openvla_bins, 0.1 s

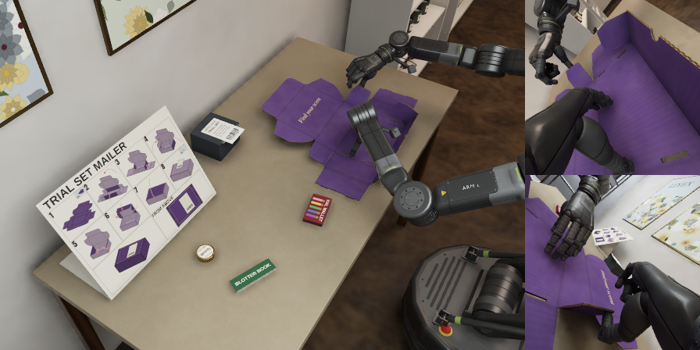R 305 -293 1682, -56 68 47, -58 9 -81, 28, tips 17 17 107, 16 77 108, 6 44 74, -10 40 66, -22 39 60. L 306 -107 1581, -14 61 78, -40 68 -61, 96, tips 15 12 122, 21 -101 125, 4 -106 125, -13 -107 122, -28 -104 102. Base. Camera 1089, 0 -69 -73

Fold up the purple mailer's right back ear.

122 134 122 125 137 129 74 128 128 128 128 128 128 128 128 128 128 128 128 128 128 128 128 128 128 128 128 128 229 128 128 128 128 128 128 128 128 128 128 128 128 128 128 128 128 128 128
